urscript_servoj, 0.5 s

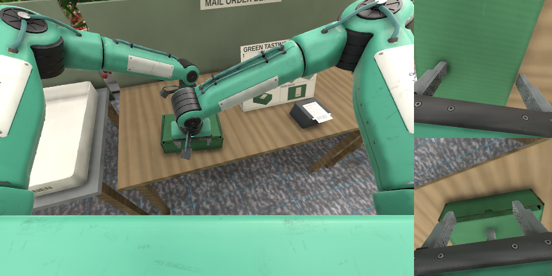R joints 102 9 -111 115 82 -70 100, 444 47 151, 17 1 -98, -11 99 -1, 90. L joints 100 16 -125 83 114 -63 -28, 610 67 92, -13 -3 -99, 99 10 -13, 110. Torso joints 639. Base. Head 0 55. Camera 125 1 639, 57 0 -82, 0 -100 0
servoj([1.7718, 0.1641, -1.9293, 2.0007, 1.4358, -1.2254, 1.7469]) # right
rq_move(46) # right
servoj([1.7485, 0.2736, -2.1731, 1.4425, 1.9851, -1.1054, -0.4867]) # left
rq_move(0) # left
set_torso([0.639])
set_base([0.000, 0.000, 0.0000])
set_head([-0.0005, 0.9600])

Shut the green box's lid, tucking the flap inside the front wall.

servoj([1.7716, 0.1645, -1.9291, 2.0018, 1.4362, -1.2260, 1.7480]) # right
servoj([1.7976, 0.2752, -2.1806, 1.4678, 1.9832, -1.1044, -0.4601]) # left
set_base([0.000, 0.000, -0.0004])
